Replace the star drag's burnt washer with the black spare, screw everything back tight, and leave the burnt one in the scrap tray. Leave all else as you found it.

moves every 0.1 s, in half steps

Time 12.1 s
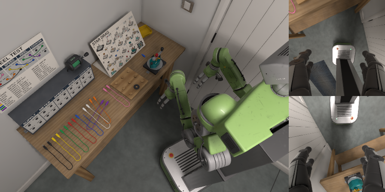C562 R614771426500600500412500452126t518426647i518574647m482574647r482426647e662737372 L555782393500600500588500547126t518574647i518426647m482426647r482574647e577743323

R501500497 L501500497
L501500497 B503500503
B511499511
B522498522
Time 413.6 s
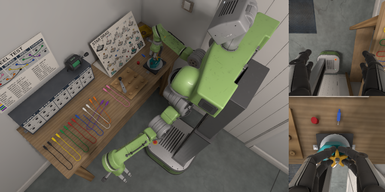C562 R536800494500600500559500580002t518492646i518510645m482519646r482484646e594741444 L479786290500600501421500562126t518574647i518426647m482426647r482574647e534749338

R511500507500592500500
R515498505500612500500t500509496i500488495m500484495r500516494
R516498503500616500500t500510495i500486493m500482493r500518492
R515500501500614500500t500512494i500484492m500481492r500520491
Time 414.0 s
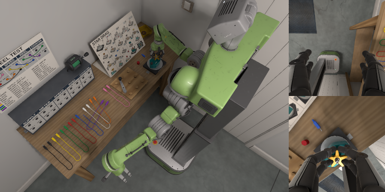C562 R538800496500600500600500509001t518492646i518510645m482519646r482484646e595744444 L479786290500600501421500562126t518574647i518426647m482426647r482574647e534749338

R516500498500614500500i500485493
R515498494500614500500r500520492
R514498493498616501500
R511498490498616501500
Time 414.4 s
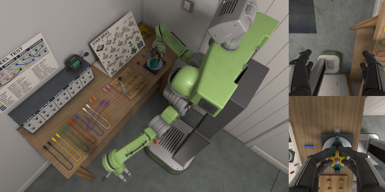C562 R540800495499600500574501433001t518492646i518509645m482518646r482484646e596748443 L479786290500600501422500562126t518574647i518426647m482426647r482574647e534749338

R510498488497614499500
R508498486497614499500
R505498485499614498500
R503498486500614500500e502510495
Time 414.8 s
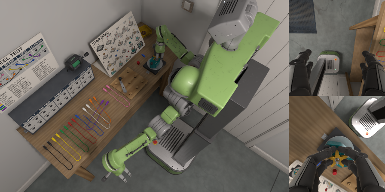C562 R541800493500600500510500401001t518492646i518509645m482518646r482484646e597752442 L479786290500600501422500562126t518574647i518426647m482426647r482574647e534749338

R499498485498614501500
R497498486498614501500
R495498487498614501500
R492498490498614501500
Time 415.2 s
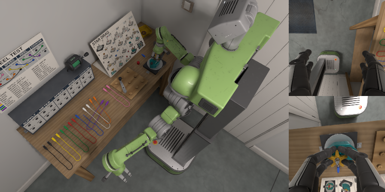C562 R541800491499600500426500433001t518492646i518509645m482518646r482484646e598755441 L479786290500600501422500562126t518574647i518426647m482426647r482574647e534749338

R491498493498614501500
R490498495498614501500
R489498498498614501500
R489498500498614501500
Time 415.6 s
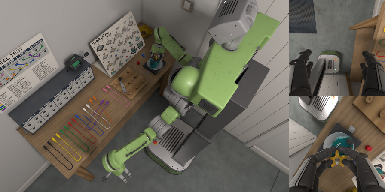C562 R539800490500600500400500499001t518492646i518509645m482518646r482484646e596758442 L479786290500600501422500562126t518574647i518426647m482426647r482574647e534749338

R490498502500614500500
R491498505500614500500
R492498507498604501500t500508496i500490495m500487495r500515494
R498496505499564503500t500502499i500497499m500496499r500504499
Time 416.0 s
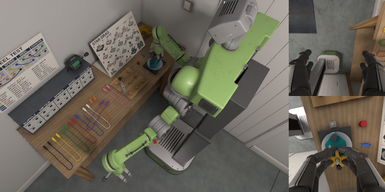C562 R536800491500600500430500572001t519492646i518509645m482518646r482484646e593760444 L479786290500600501422500562126t518574647i518426647m482426647r482574647e534749338

R501492502501522502500t500499500i500501500m500501500r500499500
R503478501t500499500i500501500m500501500r500499500
R502468499500488500500t500499500i500502500m500501500r500498500
R507478495500448500500t500498500i500503500m500502500r500498500
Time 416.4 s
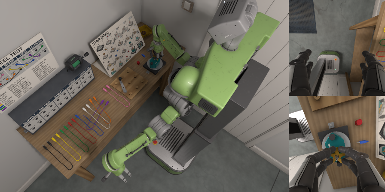C562 R536796491499600500432500574005t519490646i518511645m482520646r482482647e593759445 L479786290500600501422500562126t518574647i518426647m482426647r482574647e534749338

R510494492500408500500t500489500i500509501m500507500r500494500
R513500495500388500500i500509501m500506500r500496500
R514500497500386500500t500491500m500503500r500498500
R515500499500386500500m500499501r500501500
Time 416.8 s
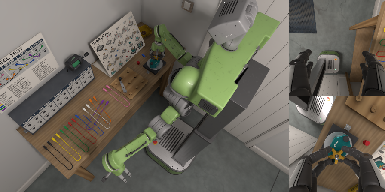C562 R538796490500600500401500513023t519480646i518520646m482526646r482477647e595756443 L479786290500600501421500562126t518574647i518426647m482426647r482574647e534749338

R513500501500386500500m500497501
R512500504500386500500i500501500m500496500
R513498506501384502500
R512498508501384502500
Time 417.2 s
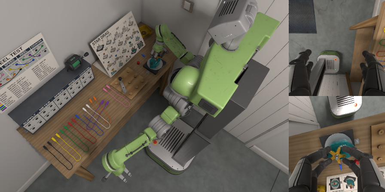C562 R540796491499600499431499427026t519478646i518521646m482522647r482479647e597753442 L479786290500600501422500562126t518574647i518426647m482426647r482574647e534749338

R510500509502386499500
R508500510502386499500
R504498511500386500500
R502498512501384502500
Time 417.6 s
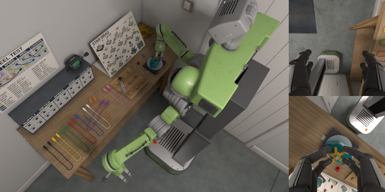C562 R541796493500600499507499400027t519478646i518521646m482522646r482479647e597750442 L479786290500600501422500562126t518574647i518426647m482426647r482574647e534749338

R500498511501384502500
R497500510503386501500
R495500508502386499500
R495498508500386500500
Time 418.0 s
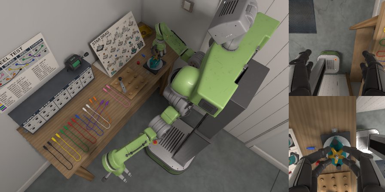C562 R540796495500600500579500439027t519478646i518521646m482522646r482479647e596746443 L479786290500600501422500562126t518574647i518426647m482426647r482574647e534749338

R494500507501396502500
R497510503501436502500
R502520499t500502500i500497500m500497500r500503500
R502518499t500504500i500495500m500495500r500505500
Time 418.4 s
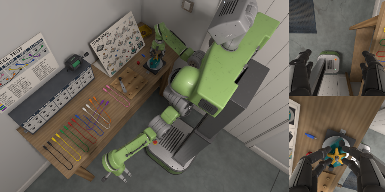C562 R539799496500600499596500473025t519479646i518520646m482520646r482480647e595745444 L479786290500600501422500562126t518574647i518426647m482426647r482574647e534749338

R502512499r500505500
R502506499500504500500t500504501i500495500m500500501r500500499
R506504498500518500500t500504501i500495500m500500499r500499500
R508502497500554500500t500504500i500495500m500500499
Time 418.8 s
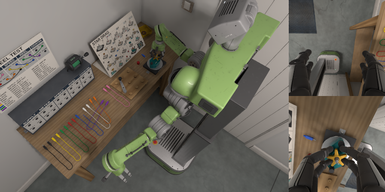C562 R539800496500600499595500468015t519484647i518515646m482520647r482481646e596746444 L479786290500600501422500562126t518574647i518426647m482426647r482574647e534749338

R511502496500590500500t500506500i500495500
R511500494500608500500t500502499i500499499m500497499r500502499
R509500490500612500500t500504498i500495498m500491498r500508498
R507500489500612500500t500509495i500488494m500484495r500515494
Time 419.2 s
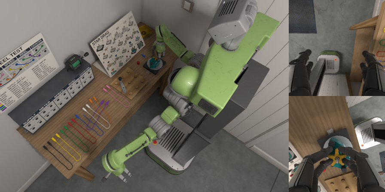C562 R540800494499600500542501409015t516480648i518511645m482521647r482482646e597749443 L479786290500600501421500562126t518574647i518426647m482426647r482574647e534749338

R508500488497614499500t501518492i500483492m500478492r500520492
R510502486497616499500m500477491
R510502486497618499500i500484492
R511504483495622498500t511530491
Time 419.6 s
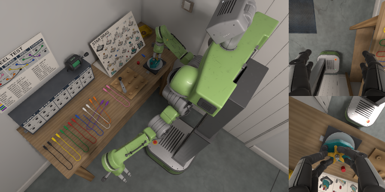C562 R539799493498600502468501405023t506470649i518509644m482527648r482483646e598753442 L478786290500600500421500562126t518574647i518426647m482426647r482574647e534749338

R510504481494626496500
R500504487497622497500t505517493i500490495
R495506491497618499500t501510496i500488495m500481493
R492508496497616499500t500503499i500491496m500491497r500514494
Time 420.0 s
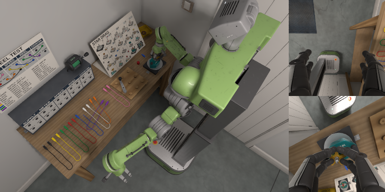C562 R539799490499600501407499463000t518493644i518505643m482516645r482484645e597756442 L479786290500600501422500562126t518574647i518426647m482426647r482574647e534749338

R493508498496614500500t500498501i500500501m500495499r500505499
R492508501497614499500
R492508503497614499500
R493508505498612501500r500506498
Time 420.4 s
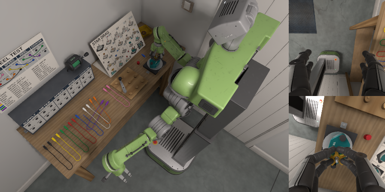C562 R537799490499600500410500543000t519491644i518505643m482516645r482483646e594759443 L479786290500600501422500562126t518574647i518426647m482426647r482574647e534749338

R496508506498602501500
R499508503497562499500i500501500
R500508500497524499500
hold
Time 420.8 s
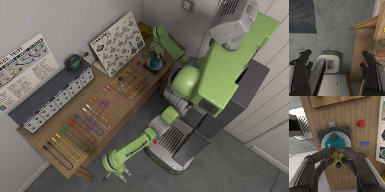C562 R536799491499600500432499573001t519489645i518506643m482519646r482483646e593760445 L479786290500600501422500562126t518574647i518426647m482426647r482574647e534749338

hold
Rm500492498
Rt500499500i500504501m500495499r500503499
Rt500494501i500511503m500499500r500498500
Rt500490502i500514503m500502501r500495501
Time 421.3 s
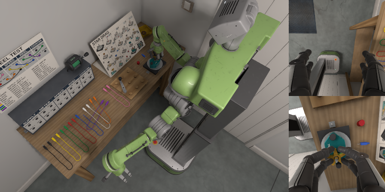C562 R536799491499600500432499573010t519486645i518512645m482519646r482483646e593760445 L479786290500600501422500562126t518574647i518426647m482426647r482574647e534749338

Rt499490502m500503501
R502508495t499493501i500507501m500503501r500495501
Rt500498500m500503501r500494501
hold
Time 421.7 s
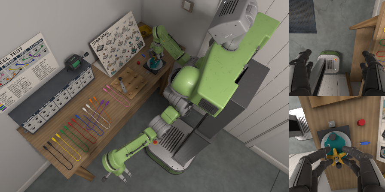C562 R536799491500600500432500574027t518477647i518521646m482523647r482482645e593760445 L479786290500600501422500562126t518574647i518426647m482426647r482574647e534749338

Rt500501500r500493502
Rm500499500r500492503
Rm500498500r500492503
Rr500493503
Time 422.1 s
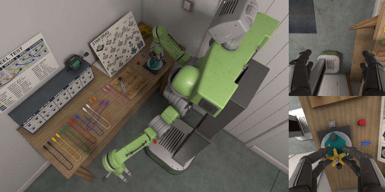C562 R536800491500600500433500574027t518478647i518521647m482524647r482476647e593761445 L479786290500600501422500562126t518574647i518426647m482426647r482574647e534749338

Rm500497499
R501496497m500496499
R501480497
R500462496t500497500i500504500m500499499r500495500
R498444494501498502500t500495500i500506500m500502499r500494499
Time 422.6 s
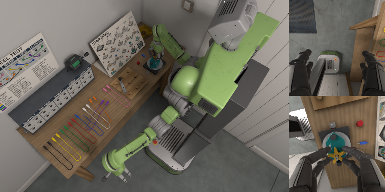C562 R536795491500600500432500574030t518477647i518523647m482522646r482472648e592759445 L479786290500600501421500562126t518574647i518426647m482426647r482574647e534749338

R491442486500494500500m500505500r500498499
R466456466500484500500r500501499
R442478442500472500500r500503499
R426496427500462500500
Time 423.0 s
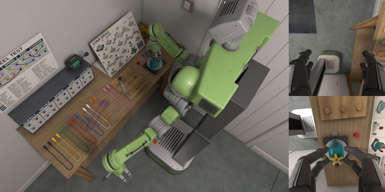C562 R527787482500600500422500563038t518473647i518527647m482526647r482472647e589753444 L479786290500600501422500562126t518574647i518426647m482426647r482574647e534749338

R419504419500454500500m500501500
R416512418500446500500
R418516417498442501500
R418520417499440503500
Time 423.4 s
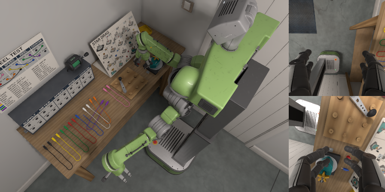C562 R509790464501600500404501529038t518473647i518527647m482527647r482473647e579753442 L479786290500600501422500562126t518574647i518426647m482426647r482574647e534749338

R419522419499440503500
R421526420499442503500
R425528425499446503500
R432528431500452504500
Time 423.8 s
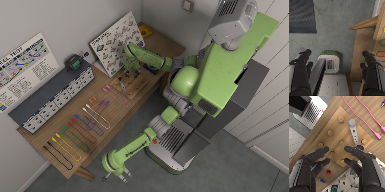C562 R493796448501600500401501488038t518473647i518527647m482527647r482473647e567752437 L479786290500600501422500562126t518574647i518426647m482426647r482574647e534749338

R439528439500460504500
R449530449499468503500
R456530457499474503500
R466532466499480503500
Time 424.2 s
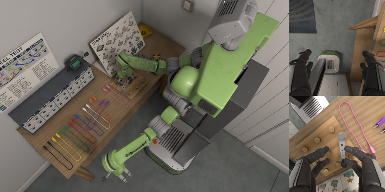C562 R482803437501600500406501466038t518473647i518527647m482527647r482473647e559749433 L479786290500600501422500562126t518574647i518426647m482426647r482574647e534749338

R476534475499486503500
R487532488499492503500
R496528495500496504500
hold
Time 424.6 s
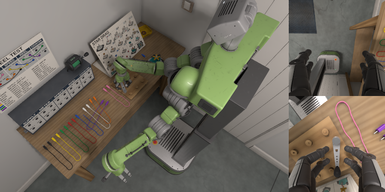C562 R479809434500600500408500461038t518473647i518527647m482527647r482473647e556748432 L479786290500600501422500562126t518574647i518426647m482426647r482574647e534749338

Re500474500
R503498501
R503500501
R503504501
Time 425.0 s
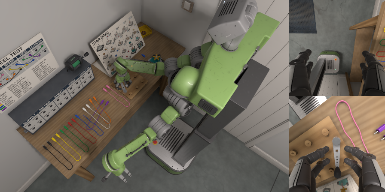C562 R479809434499600500408500461038t518473647i518527647m482527647r482473647e556749432 L479786290500600501422500562126t518574647i518426647m482426647r482574647e534749338

R503518501
R503530501
R503532503
R503524501
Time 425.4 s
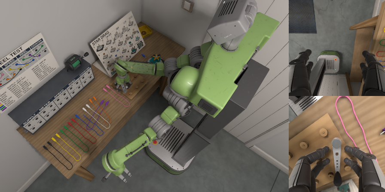C562 R479815435500600500408500461038t518473647i518527647m482527647r482473647e556749432 L479786290500600501422500562126t518574647i518426647m482426647r482574647e534749338

R503512501
hold
hold
Rt500501500r500501500
Rt500507500i500494500m500494500r500506500
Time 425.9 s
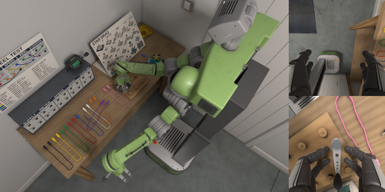C562 R479817435499600500408499461037t518474647i518527647m482527647r482473647e556749432 L479786290500600501422500562126t518574647i518426647m482426647r482574647e534749338

Rt500512500i500488500m500488500r500512500
Rt500513500i500488500m500488500r500512500
Rt500506500i500489500m500489500r500511500
Rt500499500i500500499m500495500r500506500
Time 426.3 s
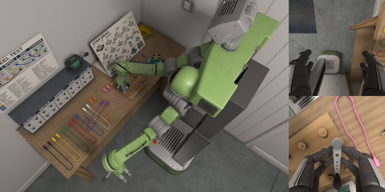C562 R479816435499600500408499461019t518483648i518519648m482516647r482484647e556749432 L479786290500600501422500562126t518574647i518426647m482426647r482574647e534749338

Rt500506497i500493497m500496498r500504498
Rt500512495i500486494m500489494r500511494
Rt500517493i500479492m500481491r500518491
R504490499i500478491m500481491r500519491
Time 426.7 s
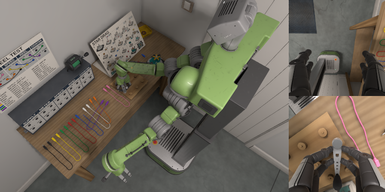C562 R479817435499600500408500461017t518485647i518518647m482515646r482486646e556749432 L479786290500600501422500562126t518574647i518426647m482426647r482574647e534749338

R504474499m500481492r500518492
R508460505500502500500
R516450515500506500500r500517493
R533448531499514498500
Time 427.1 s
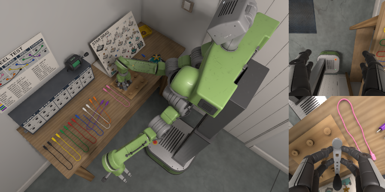C562 R480810436499600500407499463017t518485647i518518647m482515646r482486646e558750432 L479786290500600501422500562126t518574647i518426647m482426647r482574647e534749338

R549446546499520498500
R563450562500530500500
R576452572500538500500
R582456578499544498500
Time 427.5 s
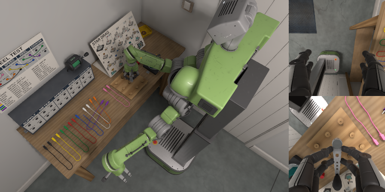C562 R492799448498600500402498482017t518485647i518518647m482515646r482486646e568754436 L479786290500600501422500562126t518574647i518426647m482426647r482574647e534749338

R586460581499548496500
R587466585499550496500
R587470585501552497500
R587472585501552497500
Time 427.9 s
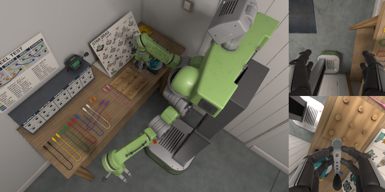C562 R512791467498600500403499522017t518485647i518518647m482515646r482486646e579755441 L479786290500600501422500562126t518574647i518426647m482426647r482574647e534749338

R586476583501548497500
R582482578499544498500
R578486571499538498500
R569490566501530497500
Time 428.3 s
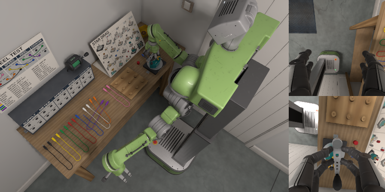C562 R528787483498600499413499550017t518485647i518518647m482515646r482486646e588753444 L479786290500600501422500562126t518574647i518426647m482426647r482574647e534749338

R562496558501524497500
R552506549501520497500
R542514538501514497500
R529522526499508498500
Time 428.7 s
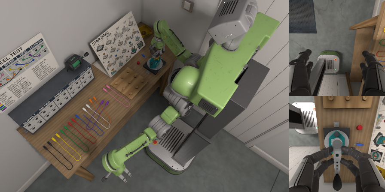C562 R537788491499600500420500560017t518485647i518518647m482515646r482486646e592754445 L479786290500600501422500562126t518574647i518426647m482426647r482574647e534749338

R513528512500504500500
R505522502
hold
hold
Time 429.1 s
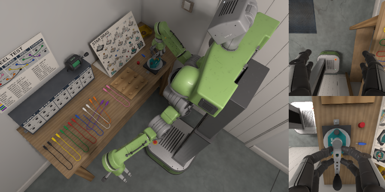C562 R538793493499600499421500561017t518485647i518518647m482515646r482486646e593757445 L479786290500600501422500562126t518574647i518426647m482426647r482574647e534749338

R502500499
R502508499501498502500
R504516500500496504500
R504518500
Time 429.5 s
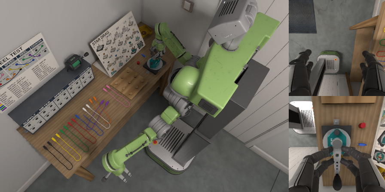C562 R539795493498600499420499560017t518485647i518518647m482515646r482486646e594758445 L479786290500600501422500562126t518574647i518426647m482426647r482574647e534749338

R504516500
R502508499500498500500
hold
hold
hold
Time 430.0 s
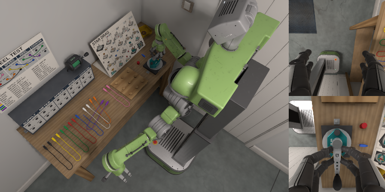C562 R539797493498600499419499559017t518485647i518518647m482515646r482486646e594760445 L479786290500600501422500562126t518574647i518426647m482426647r482574647e534749338

R504502499
R502506499t500512496i500483494m500486495r500513495
R502506499t500504499i500494499m500495499r500504499
Rt500499500i500501500m500501500r500499500
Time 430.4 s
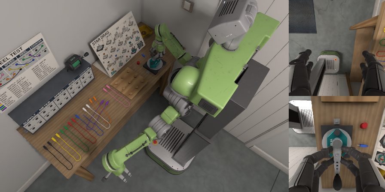C562 R539797493498600499419498559019t518484647i518519647m482516646r482485646e594760445 L479786290500600501422500562126t518574647i518426647m482426647r482574647e534749338

Rt500499500i500501500m500501500r500499500
Rt500498500i500502500m500502500r500498500
Rt500498500m500502500r500497500
Rt500494499i500505499m500506500r500493500
Rt500491499i500508499m500511500r500487500
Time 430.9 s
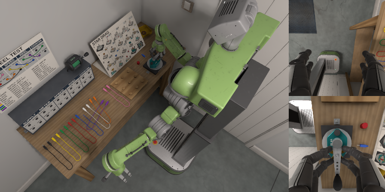C562 R539797493498600499419499559025t518480647i518522647m482518646r482483645e594760445 L479786290500600501422500562126t518574647i518426647m482426647r482574647e534749338

Ri500506500m500513501r500486501
Rt500496500i500503500m500512500r500488501
R503498501m500504500r500497501
Rm500499500r500502500
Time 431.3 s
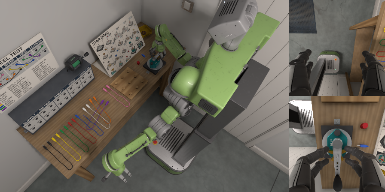C562 R539798493498600499419499559038t518473646i518527647m482531646r482470646e594760445 L479786290500600501422500562126t518574647i518426647m482426647r482574647e534749338

Rm500497500r500503500
hold
Rm500498500
R502496499
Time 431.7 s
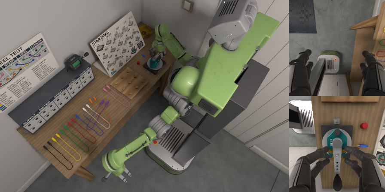C562 R539798493498600499419499559038t518473646i518527647m482528646r482472646e594760445 L479786290500600501422500562126t518574647i518426647m482426647r482574647e534749338

R502482499
R502462499t500502500i500497500m500498500r500502500
R496444501500492500500t500501500
R484438502500480500500t500506499i500491498m500492498r500509498
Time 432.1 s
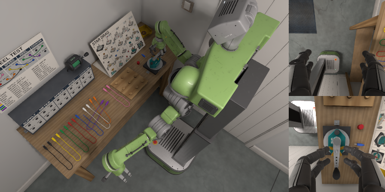C562 R538789493498600499417498556034t518474646i518525646m482526646r482474646e593756446 L479786290500600501422500562126t518574647i518426647m482426647r482574647e534749338

R449456506500458500500t500502500i500498500m500498500r500503500
R416482510502434499500t500505499i500493499m500494499r500506499
R400514512502414499500t500499501i500503501m500501501r500498501
R400538512503402501500m500501501
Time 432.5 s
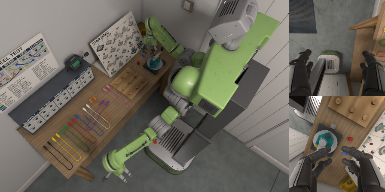C562 R523786494499600499401499517025t518478646i518520646m482521645r482479646e582750452 L479786290500600501422500562126t518574647i518426647m482426647r482574647e534749338

R410554510503402501500i500504501
R424558509503410501500
R442562504501424504500
R458562503501438504500
